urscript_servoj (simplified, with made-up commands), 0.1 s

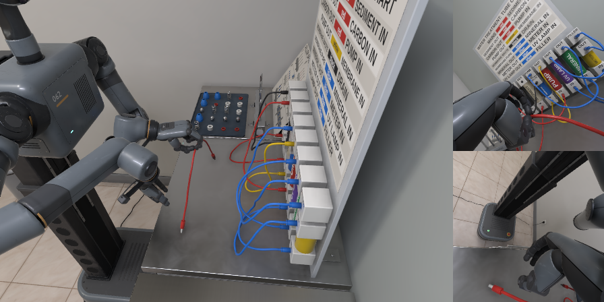R joints 33 80 -47 143 89 -67 -83, 386 -156 114, 43 3 -90, -72 61 -33, 29, tips 17 24 124, 26 69 125, 6 70 124, -15 70 121. L joints 17 7 -60 115 -52 -96 65, 480 -12 204, 54 15 -83, -80 -21 -56, 0, tips 17 -37 107, 24 -51 109, 6 -45 63, -14 -42 56. Torso joints 767. Base. Camera 661 -669 791, -10 74 -67, 99 10 -3
right: servoj([0.5832, 1.3991, -0.8141, 2.4879, 1.5586, -1.1690, -1.4537])
right: rq_move(177)
right: set_thumb([0.017, 0.024, 0.124])
right: set_index([0.026, 0.069, 0.125])
right: set_middle([0.006, 0.070, 0.124])
right: set_ring([-0.015, 0.070, 0.121])
left: servoj([0.2929, 0.1250, -1.0528, 1.9999, -0.9135, -1.6694, 1.1389])
left: rq_move(255)
left: set_thumb([0.017, -0.037, 0.107])
left: set_index([0.024, -0.051, 0.109])
left: set_middle([0.006, -0.045, 0.063])
left: set_ring([-0.014, -0.042, 0.056])
set_torso([0.767])
set_base([0.000, 0.000, 0.0000])

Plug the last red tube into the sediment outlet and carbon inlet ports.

right: servoj([0.5825, 1.3960, -0.8166, 2.4854, 1.5542, -1.1681, -1.4541])
right: set_thumb([0.017, 0.024, 0.123])
left: servoj([0.2951, 0.1231, -1.0532, 2.0015, -0.9167, -1.6717, 1.1359])
left: rq_move(253)
left: set_thumb([0.019, -0.049, 0.101])
left: set_index([0.023, -0.040, 0.102])
left: set_ring([-0.013, -0.042, 0.057])
set_base([0.000, 0.000, -0.0003])
